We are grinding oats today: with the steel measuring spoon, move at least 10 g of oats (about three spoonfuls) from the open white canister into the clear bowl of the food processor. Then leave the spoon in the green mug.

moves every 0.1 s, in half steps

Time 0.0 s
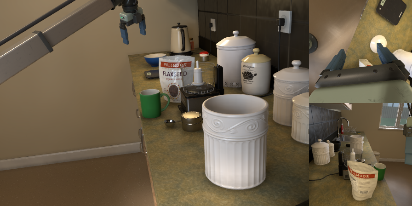C519 R472545601500593536572475565094e453501568

R500500500500500500460
R504502492501498494500
R511504477504492485500
R514504465506490478500
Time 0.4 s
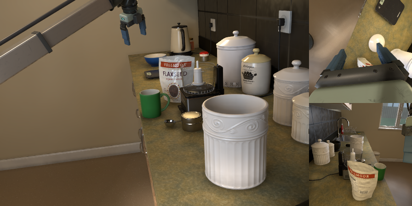C519 R473545598505592538568469567088e451502565

R518504460505488477500
R520504456504488475500
R524506451503488473500
R528508436500484468500
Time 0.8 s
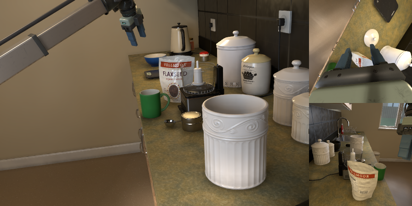C519 R478546589519589541554455571054e448505555

R536514413496480464500
R542518394491478460500
R545522384486476460500
R544524383482476464500
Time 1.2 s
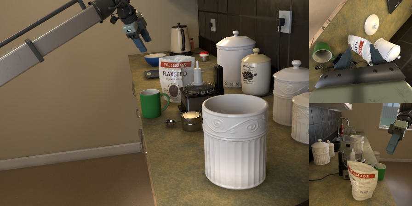C519 R486550566536584540527450582054e445511536

R543530378477476467500
R539536379475478471500
R535538384474478477500
R531544379470478482500
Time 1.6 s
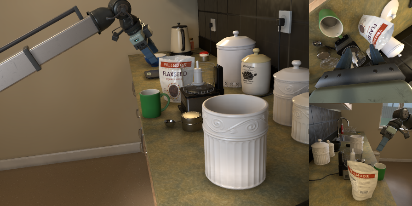C519 R495558541546583532503463593054e446519517

R528548384469478488500
R526558385468478493500
R523566388467476499500
R519576396467476506500
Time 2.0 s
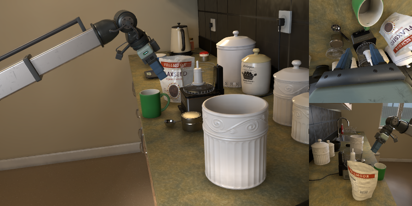C519 R500570517545587520485485598054e450527501

R514584406469476512500
R510586424474478519500
R503584446479482522500
R501568467485488520500
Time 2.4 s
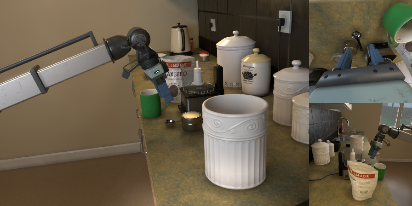C519 R501588502531595510472499596054e459539492

R498546484492492516500
R500524493495496511500
hold
R500502500
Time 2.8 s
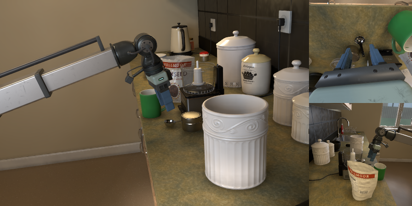C519 R501593501524597508469500595054e464544491

hold
hold
R500510500
R503526500
R507542500
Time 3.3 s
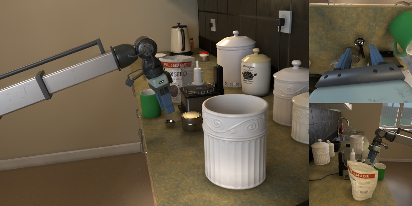C519 R502597501524597508469500595054e464546491

R508552501
R508552501
R506544501
R503534500
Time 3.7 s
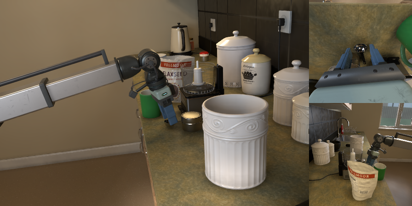C519 R503607501524597508469500595054e465555492

R501526502500500500460
R501516502500500500460
R502506499500500500460
hold
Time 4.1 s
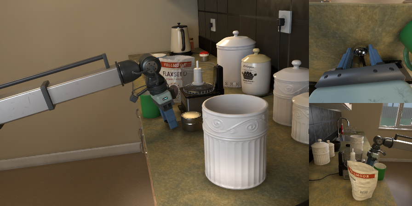C519 R503610501524597508469500595043e465558492

R500500500500500500460
R500500500500500500461
hold
R500500500
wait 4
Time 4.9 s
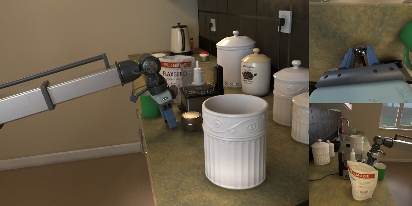C519 R503610501524597508469500595037e465558492

R500480500
R500456500
R500424500
R499406498500502500500
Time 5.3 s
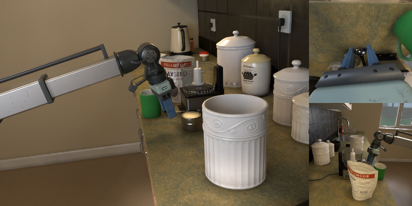C519 R503598501524597508469500595037e465550492

R499394488500516500500
R500396476500534500500
R499428464501552502500
R497468455501564502500
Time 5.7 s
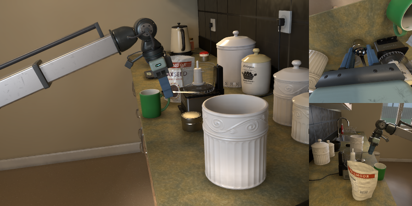C519 R503581495525597502497499600037e465533490

R499492451500570503500
R498496452500570503500
R498498452500570503500
R495498452501572502500
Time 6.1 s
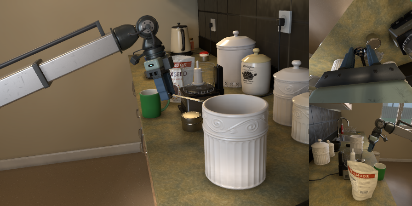C519 R503580485521597490547499588037e467531488

R495500452501572502500
R495500452501572502500
R497502451501572502500
R496506454501570502500
